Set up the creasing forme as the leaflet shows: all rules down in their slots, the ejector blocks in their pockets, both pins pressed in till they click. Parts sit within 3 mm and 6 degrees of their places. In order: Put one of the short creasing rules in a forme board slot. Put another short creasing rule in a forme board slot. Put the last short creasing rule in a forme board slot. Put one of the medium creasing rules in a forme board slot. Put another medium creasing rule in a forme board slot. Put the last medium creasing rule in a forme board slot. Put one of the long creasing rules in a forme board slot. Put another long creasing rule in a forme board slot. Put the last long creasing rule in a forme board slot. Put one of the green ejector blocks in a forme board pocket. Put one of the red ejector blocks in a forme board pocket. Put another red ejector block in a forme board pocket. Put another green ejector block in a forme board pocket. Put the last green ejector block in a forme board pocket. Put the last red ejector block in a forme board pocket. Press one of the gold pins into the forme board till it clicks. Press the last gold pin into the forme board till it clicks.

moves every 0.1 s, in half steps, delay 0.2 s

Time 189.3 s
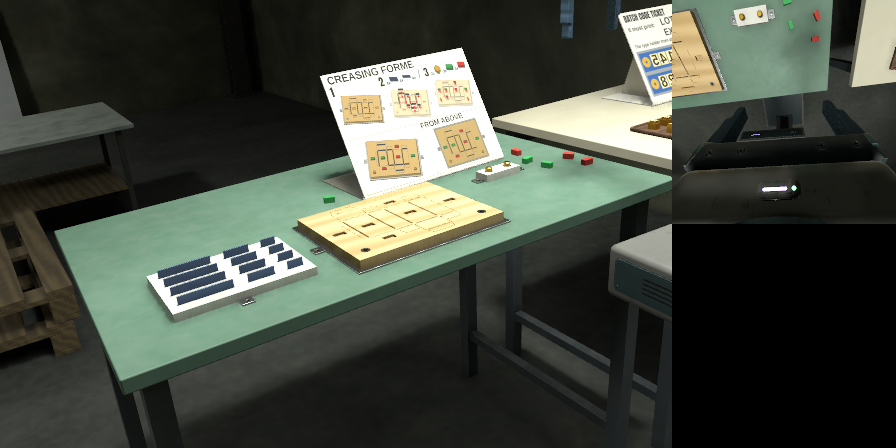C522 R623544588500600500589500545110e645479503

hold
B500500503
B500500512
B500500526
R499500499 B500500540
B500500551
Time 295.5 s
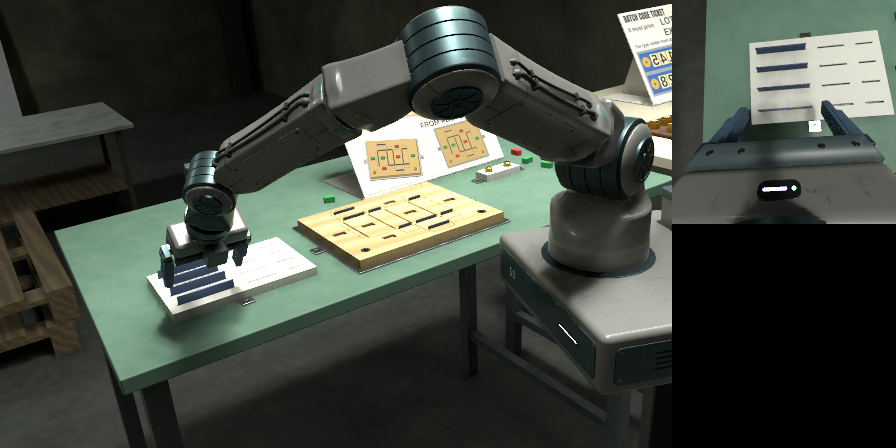C522 R435608488469581550585500553091e527524430

R500492503487464491460
R499496501488464489464
R497500503488464489500
R497504503490464488500
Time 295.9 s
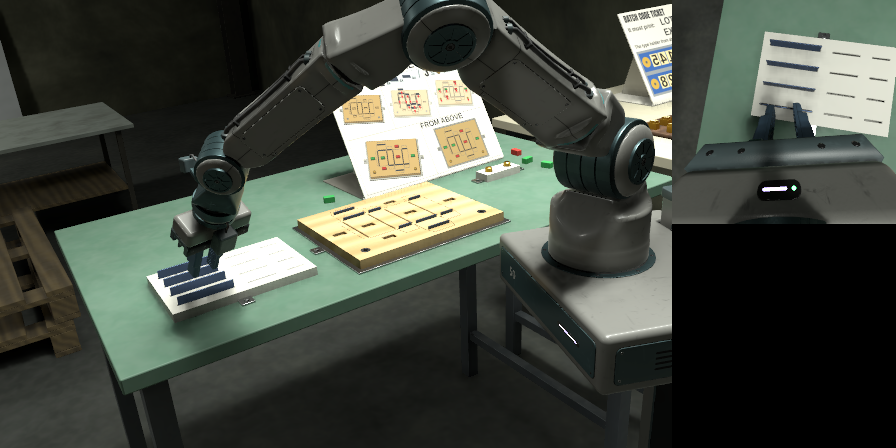C522 R434607489463586535569500573015e528512444

R499504504490464488500
R500504503492462488500
R500506503492462488500
R499508501494464486500
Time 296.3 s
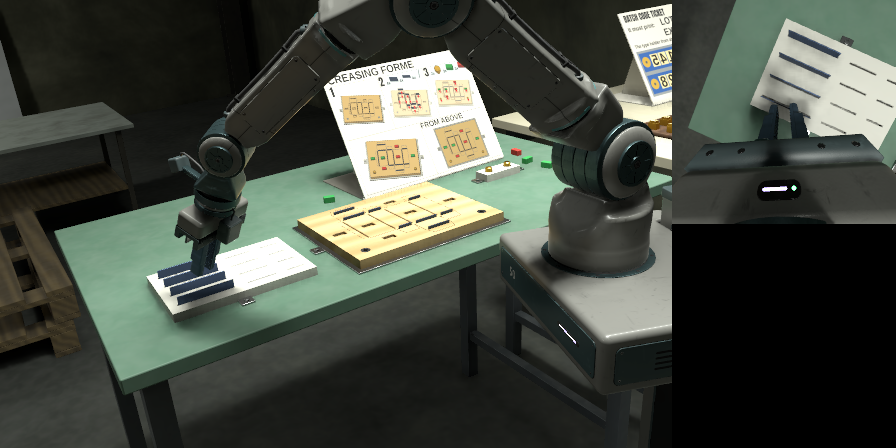C522 R434607490464591520547499589015e526506460

R499508501494464486500
R499508501495464485500
R500506503495464485500
R499508501498464485500
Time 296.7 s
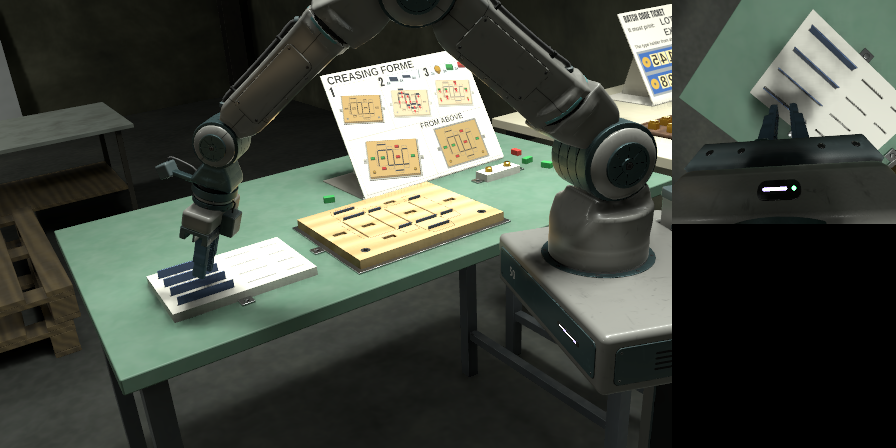C522 R434609491470595507521499598015e523506472

R499508501498464485500
R500508500500464486500
R499508501500464486500
R500508500501464484500
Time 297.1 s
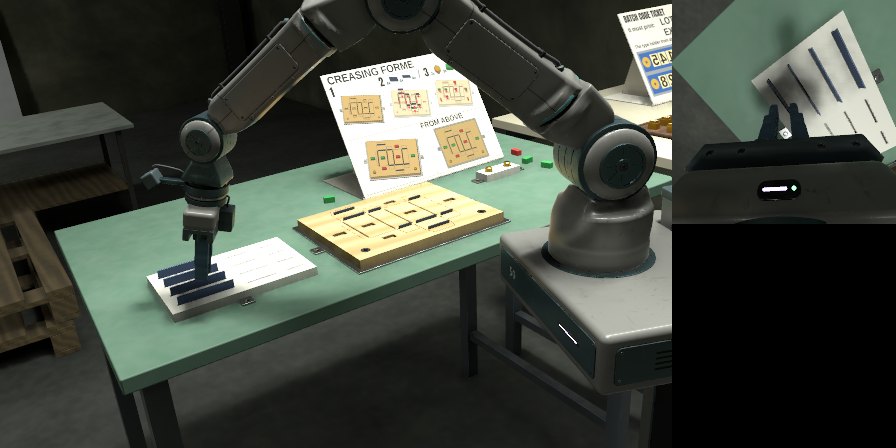C522 R434611491481598500494499600015e520509479

R499508501502464486500
R500508503505464486500
R500508500505464486500
R500510500505468488500
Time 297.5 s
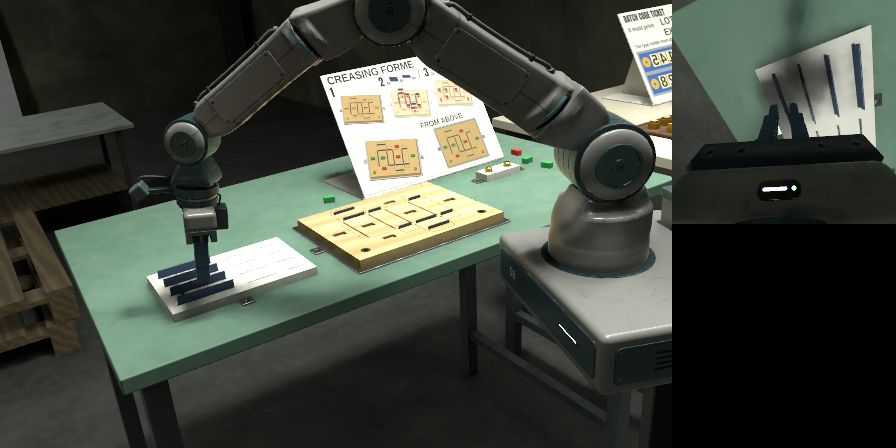C522 R434612491492600498467499595015e515514482

R500512500504476493500
R500520500501488496500e488518492
R500528500501496499500e488516492
R500522500
